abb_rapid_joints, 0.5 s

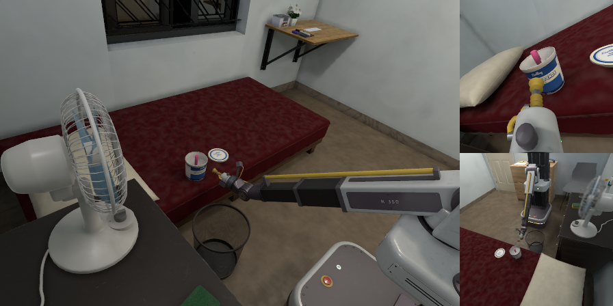R joints -9 53 143 148 0 37 -166, 848 132 104, 99 16 0, 16 -96 -24, 40. Torso joints 379. Camera 168 816 975, 52 -59 -62, -67 -73 14
MoveAbsJ [-9.3,53.0,142.9,148.2,-0.1,37.1,-165.9], vmax, fine, tool0;
g_MoveTo 40.0;
Set_torso [378.7];

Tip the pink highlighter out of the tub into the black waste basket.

MoveAbsJ [-9.3,52.8,167.6,172.8,-0.2,37.3,-165.9], vmax, fine, tool0;
g_MoveTo 0.0;
